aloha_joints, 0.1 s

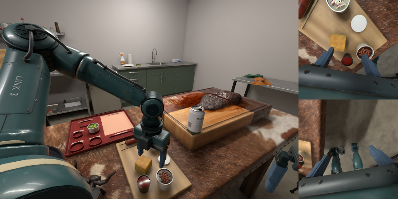R joints 104 35 -81 110 -73 101 -102, 389 -107 190, 0 0 -100, 0 -100 0, 110. L joints -32 136 29 127 115 -61 58, 357 243 100, 0 2 -100, 6 -100 -2, 78. Torso joints 315. Base. Camera 103 56 455, 73 56 -39, 61 -80 0
[-0.553, 2.367, 0.501, 2.211, 2.012, -1.059, 1.004, 0.71, 1.813, 0.604, -1.420, 1.915, -1.281, 1.770, -1.786, 1.00, 0.315, 0.000, 0.000, 0.000]

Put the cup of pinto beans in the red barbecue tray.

[-0.695, 2.427, 0.700, 2.205, 1.995, -1.080, 1.109, 0.71, 1.814, 0.604, -1.419, 1.915, -1.280, 1.771, -1.786, 1.00, 0.314, 0.000, 0.000, 0.000]
